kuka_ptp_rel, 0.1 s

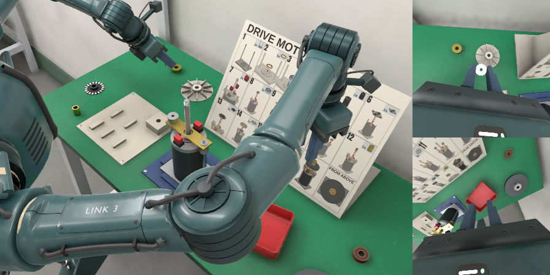R joints 109 34 -98 68 -76 99 -147, 559 -240 1045, -1 0 -100, 2 -100 0, 26. L joints 90 66 -97 123 -127 70 73, 493 276 919, 58 6 -81, 13 -99 2, 23. Torso joints 348. Base. Camera 186 -603 1587, 30 62 -73, 90 -43 0

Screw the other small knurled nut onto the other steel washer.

R: PTP_REL {A1 0.02, A2 0.02, A3 0.01, A4 0.06, A5 0.00, A6 0.01, A7 0.04}
L: PTP_REL {A1 1.01, A2 -1.27, A3 1.19, A4 3.59, A5 1.08, A6 3.70, A7 2.90}
L: GRIP(0.0)
